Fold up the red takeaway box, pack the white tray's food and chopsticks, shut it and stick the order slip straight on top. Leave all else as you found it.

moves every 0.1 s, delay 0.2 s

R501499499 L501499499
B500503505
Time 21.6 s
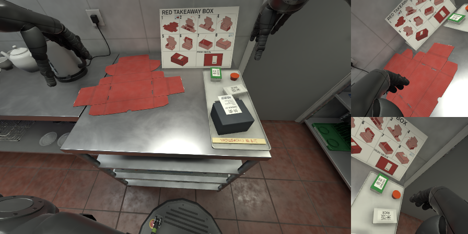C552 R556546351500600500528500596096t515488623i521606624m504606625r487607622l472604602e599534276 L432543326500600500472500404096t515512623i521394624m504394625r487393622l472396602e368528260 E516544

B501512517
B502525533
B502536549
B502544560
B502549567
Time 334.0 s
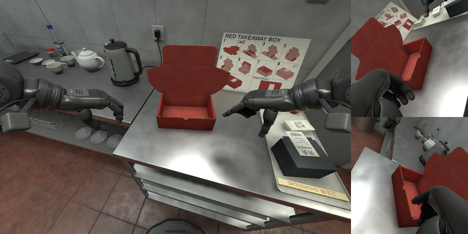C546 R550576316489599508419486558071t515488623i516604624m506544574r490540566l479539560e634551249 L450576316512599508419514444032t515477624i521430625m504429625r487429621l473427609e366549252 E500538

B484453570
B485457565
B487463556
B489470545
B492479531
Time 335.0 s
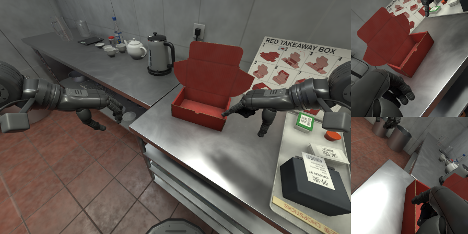C546 R549576316488599508419486557071t515488623i516604624m506544574r490540566l479539560e632551251 L449576316511599508419514444032t515477624i521430625m504429625r487429621l473427609e364549252 E500538

hold
hold
hold
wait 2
E494500
E473502
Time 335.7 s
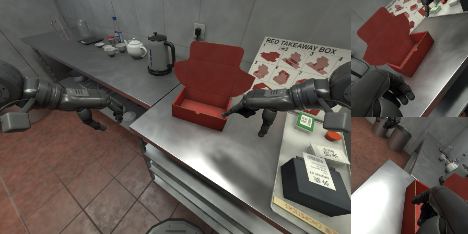C546 R549576316488599508419486557071t515488623i516604624m506544574r490540566l479539560e632551250 L449576316511599508419514444032t515477624i521430625m504429625r487429621l473427609e365549253 E500538

E442506
E412509
E395511
E399510
E423508
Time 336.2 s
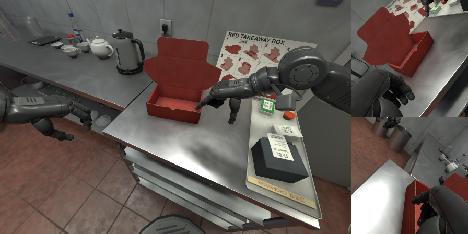C547 R532576324487599506410486541071t515488623i516604624m506544574r490540566l479539560e626550276 L433576305509599510431514429032t515477624i521430625m504429625r487429621l473427609e363549227 E489539

hold
hold
hold
hold
hold
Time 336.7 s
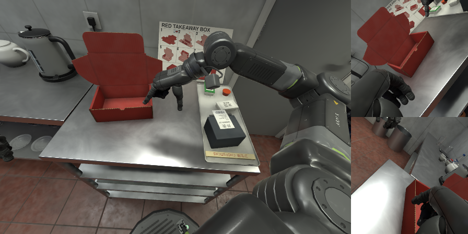C548 R494576330486599500401486505071t515488623i516604624m506544574r490540566l479539560e599550320 L410575276505599513462514408032t515477624i521430625m504429625r487429621l473427609e373549177 E467541

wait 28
Ri502501499m500500509
Ri505501500m499510531
Ri507502500m499540547
Ri506503499m500553539
Rm501548517
Rm501527502
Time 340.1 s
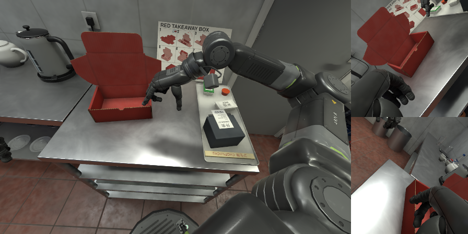C548 R494576330486599500401486504083t515488623i522604625m505567618r490540566l479539560e599550320 L410575276505599513463514408032t515477624i521430625m504429625r487429621l473427609e373549177 E467541

Rm501512499
hold
hold
hold
R524502513501511497500t500506501i500496501m500498500
R547504526502522495500t500510501i500491501m500492500
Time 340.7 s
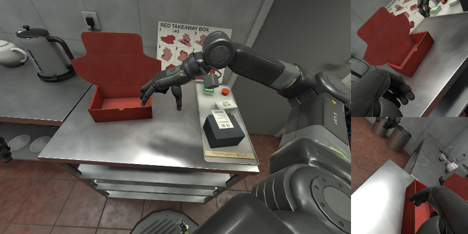C548 R494576330486599500401486504096t515488623i524606624m506606625r490540566l479539560e599550320 L410575276505599513463514408032t515477624i521430625m504429625r487429621l473427609e373549177 E467541

R561505533503529494500t500509501i500491501m500488500
R561505533503529493500t500507500i500494500m500495500
R560505533503529493500t500503500i500496500m500495500
R559506534503529493500t500506501i500497501r500500499
R559506534503529493500t500500501i500499500r500500499
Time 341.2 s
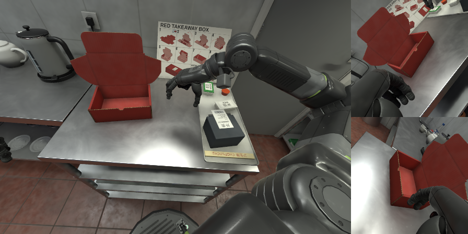C548 R515578342495600507407493537082t515499624i524596625m506596625r490540566l479539560e611551308 L409575276505599513463514408032t515477624i521430625m504429625r487429621l473427609e373549177 E467541

R559506535503528493500t500499500r499500500
R559506535503528493500r500500501e509502484
R559506535503529492500
R558505535504529492500
R556507534503528493500
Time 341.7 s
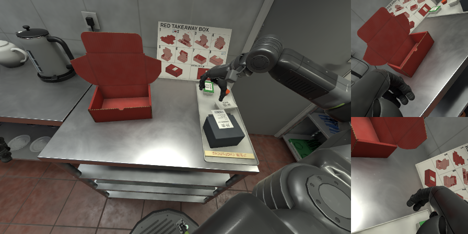C548 R542581358509599510432499573078t515501625i524593625m506593625r490540566l479539560e620551295 L410575276505599513463514408032t515477624i521430625m504429625r487429621l473427609e373549177 E467541

R544517526503522494500
R531525518502515496500
R514519509501507497500
R505508503
R499500500
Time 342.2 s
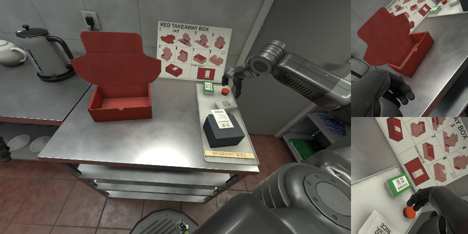C548 R570588373524597507472500596079t515500624i524593625m506593625r490540567l479539560e621550292 L410575276505599513463514408032t515477624i521430625m504429625r487429621l473427609e373549176 E467541

hold
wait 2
R499499500
R498499500
hold
hold
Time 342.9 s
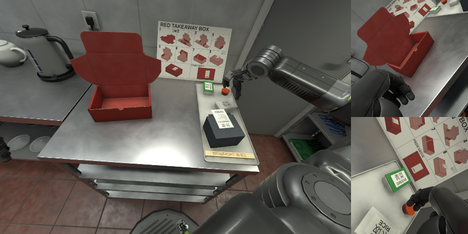C548 R572590374525597507474500597079t515500624i524593625m506593625r490540567l479539560e621550292 L410575276505599513463514408032t515477624i521430625m504429625r487429621l473427609e373549177 E467541

hold
R499518497
R500536495
R500543496e502502497
R500538498
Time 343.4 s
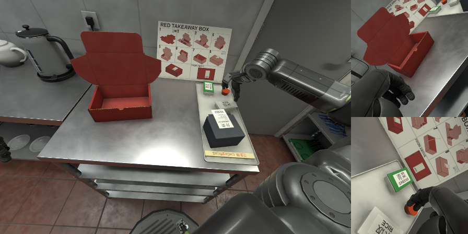C548 R571592374525597507474500597079t515500624i524593625m506593625r490540567l479539560e621550292 L410575276505599513463514408032t515477624i521430625m504429625r487429621l473427609e373549177 E467541

R499529500
R500523499
R500512500
hold
hold
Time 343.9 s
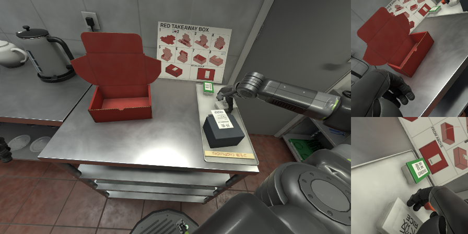C548 R571611373525597506474500597079t515500624i524593625m506593625r490540567l479539560e621551292 L409575276505599513463514408032t515477624i521430625m504429625r487429621l473427609e373549177 E467541

R499499499
hold
Rt500506500i500494500m500495500
hold
Rt500506500i500494500m500495500
Rt500505500i500494500m500495500
Rt500505500i500494500m500495500
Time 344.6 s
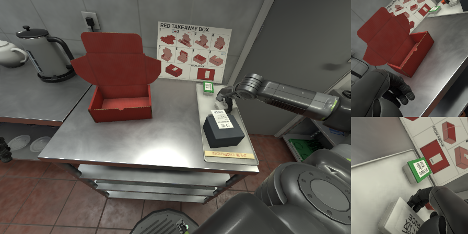C548 R571612373525597507474500597069t515505624i524588625m506589625r490540567l479539560e621551292 L409575276505599513463514408032t515477624i521430625m504429625r487429621l473427609e373549177 E467541

Rt500505500i500494500m500495500
Rt500505500i500495500m500495500
Rt500504500i500495500m500495500
Rt500504500i500495500m500495500
Rt499500500i500500501m501500500
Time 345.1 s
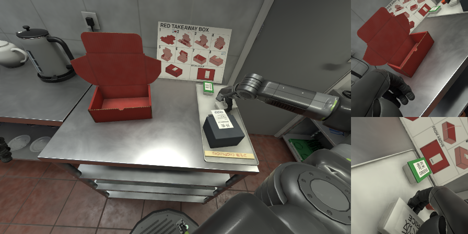C548 R571612373525597507474500597054t515512624i524580625m506581625r490540567l479539560e621551292 L409575276505599513463514408032t515477624i521430625m504429625r487429621l473427609e373549177 E467541

Rt500508500i500497500m500497500r500500498l500500499
Rt501517498i499493499m500494498r500500497l501500497
Rt502523496i499489498m499490497r500500497
Rr500500497l501501497
Rt501522496i499487498m499488498r500500497l501500497
Rr500500497l500500498
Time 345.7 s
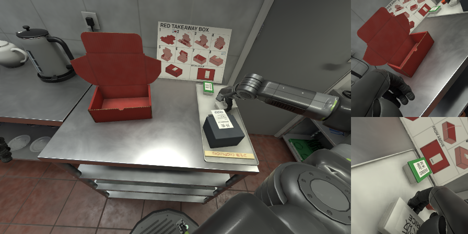C548 R571612373525597506474500597049t515515624i524579625m506579625r490540563l479539557e621551292 L409575276505599513463514408032t515477624i521430625m504429625r487429621l473427609e373549177 E467541

Rr500500497l500500498
hold
Rm500489497r500501497l500501498
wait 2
R500489499r499501499l500501499
R500478500
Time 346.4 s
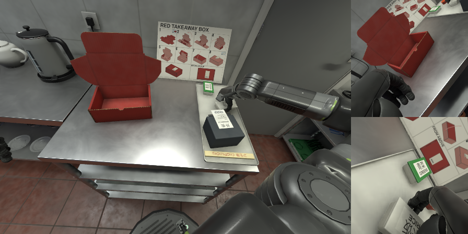C548 R571612373525597507474500597049t515515624i524579625m506579625r491541558l479540552e621551292 L409575276505599513463514408032t515477624i521430625m504429625r487429621l473427609e373549177 E467541

R499463500
R499454499r500501499l500501499
R497451499500499500500
R492456499500497500500
R475472498500491500500
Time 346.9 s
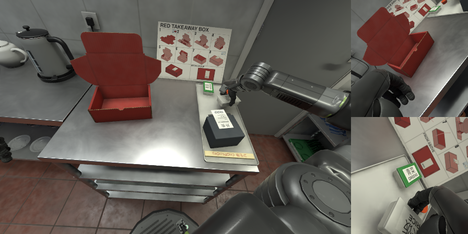C548 R571602373525597507474500597049t515515624i524579625m506579625r490542557l478541552e621550291 L409575276505599513463514408032t515477624i521430625m504429625r487429621l473427609e373549177 E467541

R457488497501484500500
R446498496500479501500
R444500495500478501500
R445499495500479501500
R445499495501479501500
